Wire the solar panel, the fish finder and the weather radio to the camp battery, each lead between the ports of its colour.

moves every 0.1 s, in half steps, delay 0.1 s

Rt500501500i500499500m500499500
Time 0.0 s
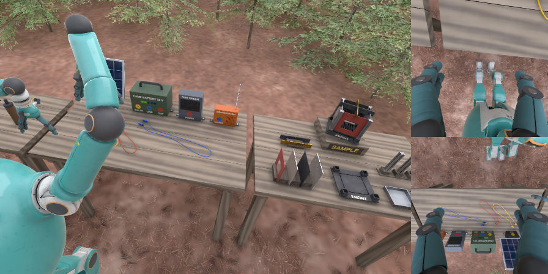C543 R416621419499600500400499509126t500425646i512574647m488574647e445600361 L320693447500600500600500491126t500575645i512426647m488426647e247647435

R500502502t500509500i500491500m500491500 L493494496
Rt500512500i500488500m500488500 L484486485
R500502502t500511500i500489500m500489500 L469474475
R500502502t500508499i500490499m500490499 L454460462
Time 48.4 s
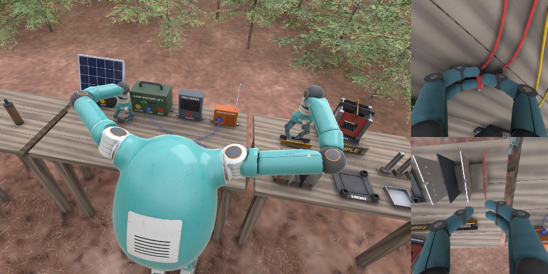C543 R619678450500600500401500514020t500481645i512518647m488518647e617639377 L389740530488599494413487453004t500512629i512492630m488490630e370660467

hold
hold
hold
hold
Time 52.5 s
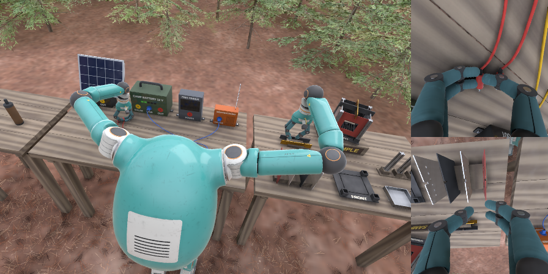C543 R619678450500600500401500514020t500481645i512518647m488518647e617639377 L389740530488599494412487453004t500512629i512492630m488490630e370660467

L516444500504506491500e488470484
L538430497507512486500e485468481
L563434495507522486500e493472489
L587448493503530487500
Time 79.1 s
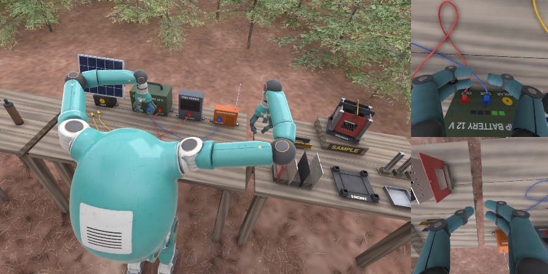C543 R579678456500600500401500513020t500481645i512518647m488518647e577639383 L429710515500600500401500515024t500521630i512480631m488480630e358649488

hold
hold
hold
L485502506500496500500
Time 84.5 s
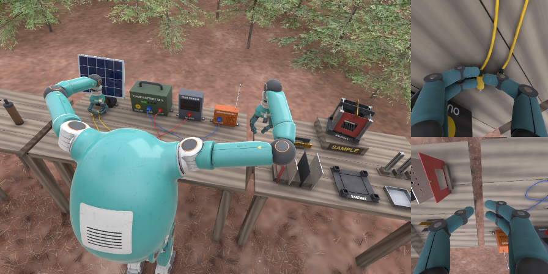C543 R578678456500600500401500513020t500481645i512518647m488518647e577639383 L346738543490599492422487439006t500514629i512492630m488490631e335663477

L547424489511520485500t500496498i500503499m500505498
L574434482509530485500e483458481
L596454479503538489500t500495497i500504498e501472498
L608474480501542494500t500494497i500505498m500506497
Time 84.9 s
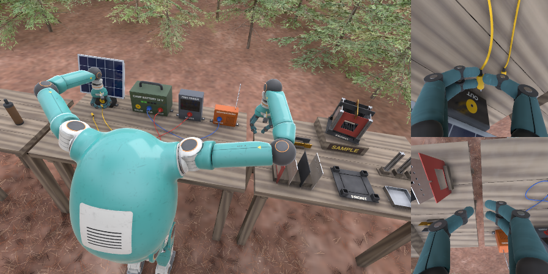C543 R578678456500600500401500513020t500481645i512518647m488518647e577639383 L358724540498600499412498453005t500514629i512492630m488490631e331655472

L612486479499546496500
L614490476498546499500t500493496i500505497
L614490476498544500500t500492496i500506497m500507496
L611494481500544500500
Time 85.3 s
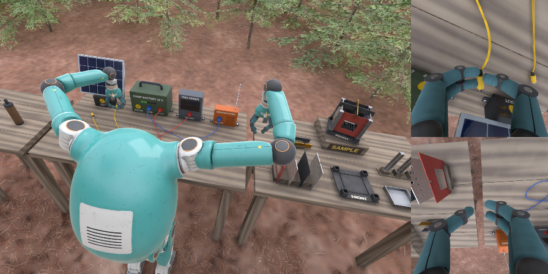C543 R578678456500600500401500513020t500481645i512518647m488518647e577639383 L383720535500600499401500486005t500514629i512493630m488491631e336653476

L602504487500540498500t500491495m500508496
L579522503498530499500t500490495i500507496
L554538518498520499500t500490494m500509495
L528538520500510500500
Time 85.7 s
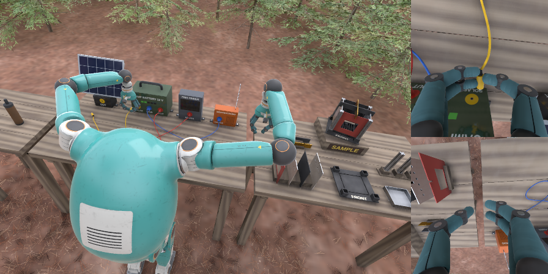C543 R578678456500600500401500513020t500481645i512518647m488518647e577639383 L403723534500600498401500512005t500513630i512492631m488490631e347656484

L509528518t500489493i500509495m500510494
L501518512
L499512506
Lt500487492i500510494m500512494
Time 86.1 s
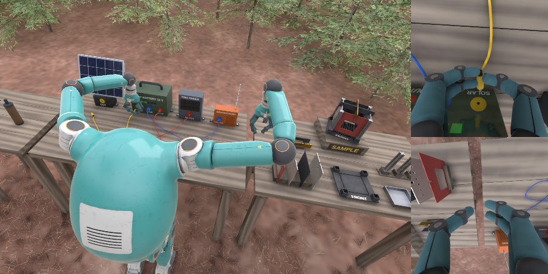C543 R578678456500600500401500513020t500481645i512518647m488518647e577639383 L405728537499600498401500515005t500513630i512493631m488490631e352660486

L500502502
hold
Lt500486491i500511493m500513492
hold
Lt500485490i500512493m500514492
hold
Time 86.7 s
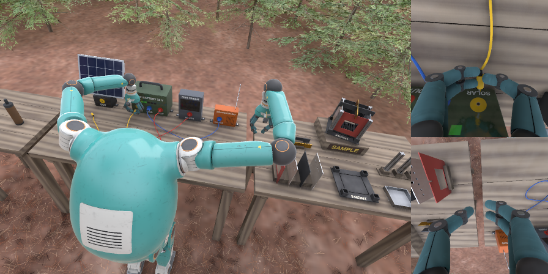C543 R578678456500600500401500513020t500481645i512518647m488518647e577639383 L405729538500600499401500515004t500513630i512493631m488491631e352660487

Lt500484489i500513492m500515491
L500500502
L502500516500502500500t500483488i500514491
L505498530
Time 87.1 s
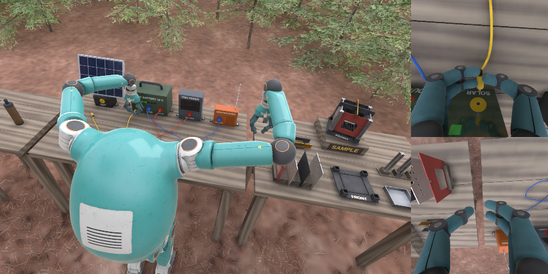C543 R578678456500600500401500513020t500481645i512518647m488518647e577639383 L405729538500600499401500515004t500513630i512493631m488491632e352660487

L507498535500502498500t500482488m500516490
L506500534
L504500526502502500500t500481486i500515490m500517489
L504500516504500501500
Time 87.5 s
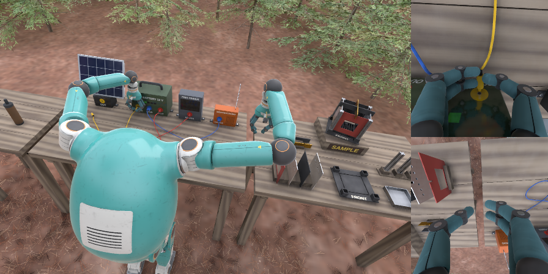C543 R578678456500600500401500513020t500481645i512518647m488518647e577639383 L406729545500600498401501516004t500513630i512493631m488490632e358661489

L501498512510500500500e496490499
L501498514514500497500t500480485i500516488m500518488
L502494516512500497500
L502492518510500498500
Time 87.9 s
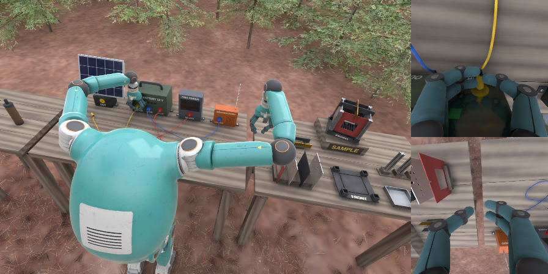C543 R578678456500600500401500513020t500481645i512518647m488518647e577639383 L407729547501600504401500516004t500513630i512493631m488490632e358660489

L503492520508500498500t500479484i500517488m500520487
L502490518
Lt500478483i500518488
Lt500477482i500519487m500521485
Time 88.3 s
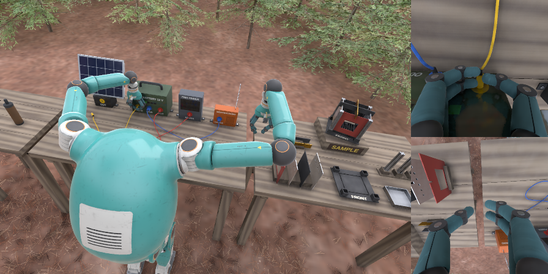C543 R578678456500600500401500513020t500481645i512518647m488518647e577639383 L407728548501600507401500517004t500513630i512493631m488490632e357660489

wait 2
L503494514t500476480i500520485m500523484
L502496508
L501496504
L502498500t500475480
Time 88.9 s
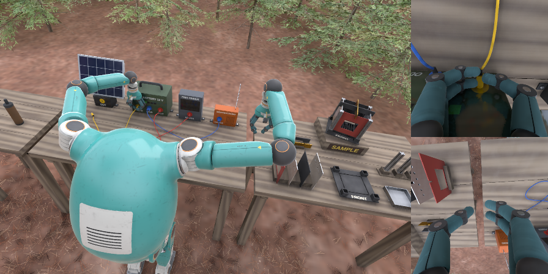C543 R578678456500600500401500513020t500481645i512518647m488518647e577639383 L407728548502600508401500517004t500512630i512493631m488490632e357660488

L502498500t500482486i500513490m500516489
Lt500496495i500499497m500501495
Lt500507500i500488499m500491498
L502498500t500510500i500486499m500489498
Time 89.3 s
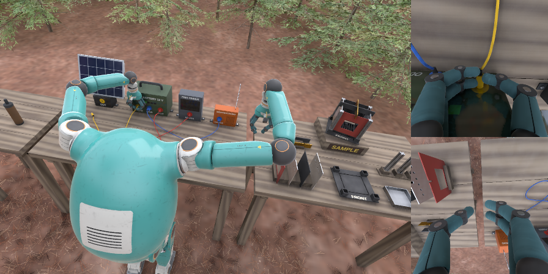C543 R578678456500600500401500513020t500481645i512518647m488518647e577639383 L407728548502600508401501516005t500513630i512492630m488490631e356660488

Lt500510501m500489500
Lt500505500i500494501m500495501
Lt500501500i500499501
hold
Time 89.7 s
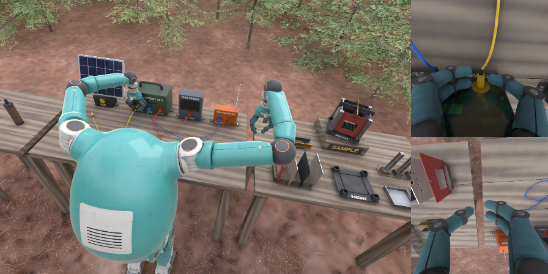C543 R578678456500600500401500513020t500481645i512518647m488518647e577639383 L407728548502600509401501517026t500522630i512479631m488479631e356660488

Lt500499500
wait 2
L499482494
L496464484498498500500
L490452459494492501500
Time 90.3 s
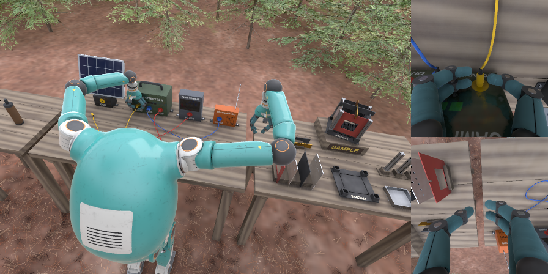C543 R578678456500600500401500513020t500481645i512518647m488518647e577639383 L407725547502600508401501516025t500521630i512480631m488479631e355659488

L474454436488484503500
L438468447488472503500
L400490469490464500500
L380508490494460499500
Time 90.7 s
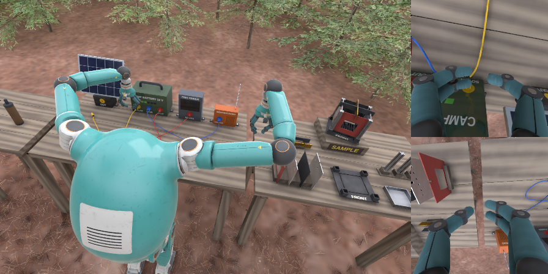C543 R579678456500600500401500513020t500481645i512518647m488518647e577639383 L397718537500600502400500500025t500521630i512480631m488479631e347653483

L379512503498462499500
L381514509500462500500
L381514509500462500500e459494467
L381516509498464500500
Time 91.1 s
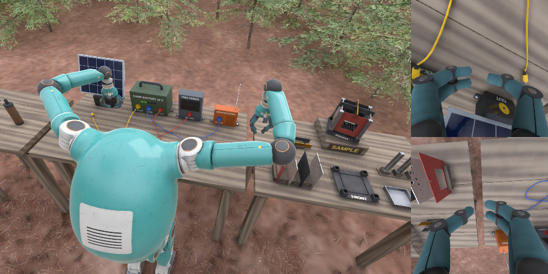C543 R578678456500600500401500513020t500481645i512518647m488518647e577639383 L371720537500600500404500472025t500521630i512480631m488479631e333654474

L381514509500464502500
L385514508500466502500
L397512507500468500500
L427508505500478500500
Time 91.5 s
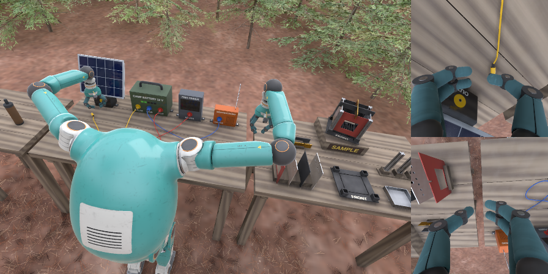C543 R578678456500600500401500513020t500481645i512518647m488518647e577639383 L345723539500600500415500447024t500521630i512480631m488479631e326653468

L455506503500486502500
L478502501500492502500
L488502501500496500500
L494500501
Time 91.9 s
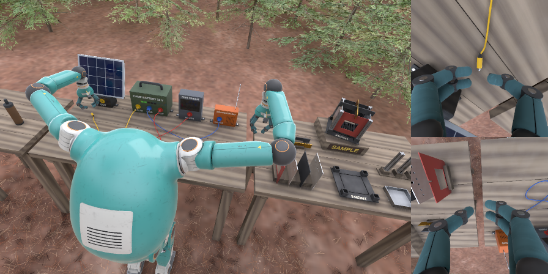C543 R578678456500600500401500513020t500481645i512518647m488518647e577639383 L336724539500600500421500439024t500521630i512480631m488479631e325654466

L498500500
L500500500
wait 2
L505520495
L508540492
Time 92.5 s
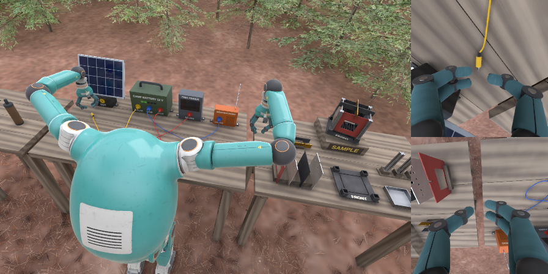C543 R578678456500600500401500513020t500481645i512518647m488518647e577639383 L336725539500600500421500439024t500521630i512480631m488479631e325655466

L512558489
L512562489
L506552492
L501536498502498501500
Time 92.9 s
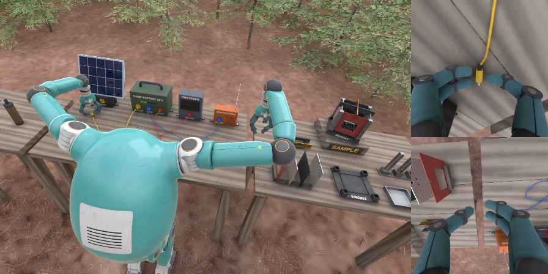C543 R578678456500600500401500513020t500481645i512518647m488518647e577639383 L338737537500600500421500439024t500521630i512480631m488479631e324658466

L500518500
L500506500500500500500
hold
Lt500495500i500505500m500505500
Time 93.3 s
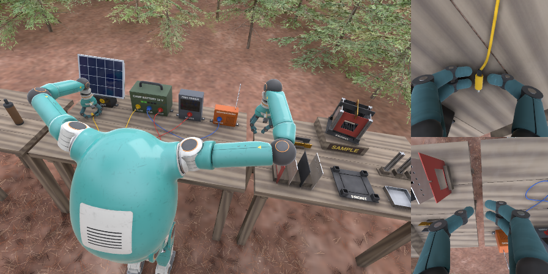C543 R578678456500600500401500513020t500481645i512518647m488518647e577639383 L338740537500600501421500438024t500521630i512480631m488480631e324660466

hold
Li500505500m500505500
Lt500497500i500505500m500505500
Lt500497500i500505500m500505500
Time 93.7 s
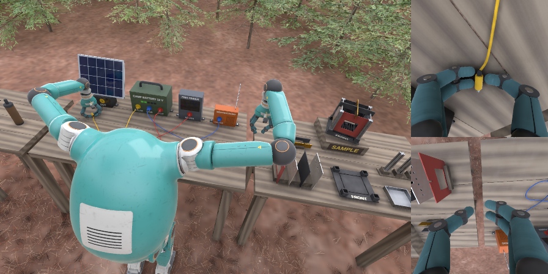C543 R578678456500600500401500513020t500481645i512518647m488518647e577639383 L338740537500600500421500438015t500517630i512485631m488484631e324660466

Lt500497500i500505500m500505500
Lt500496500i500505500m500505500
Lt500501500i500505500m500499500
Lt500497497i500503498m500503498
